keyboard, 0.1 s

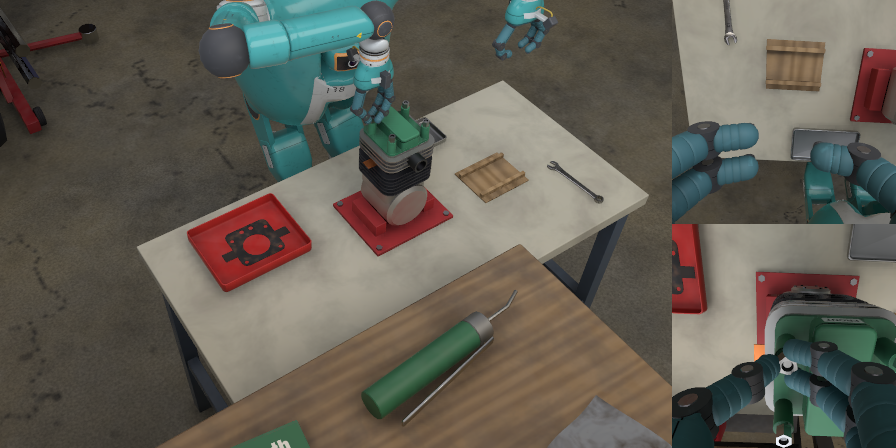R 70 1076 1256, 0 100 -1, 79 1 62, 1, tips 0 -11 145, 12 8 146, -12 7 147. L 389 1024 1400, 0 100 -1, -84 0 -55, 32, tips 0 25 129, 12 -24 130, -12 -24 130. Base. Camera 1374, 0 75 66, 100 1 0

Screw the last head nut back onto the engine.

R> f1 w1 e11 x1 L> x1
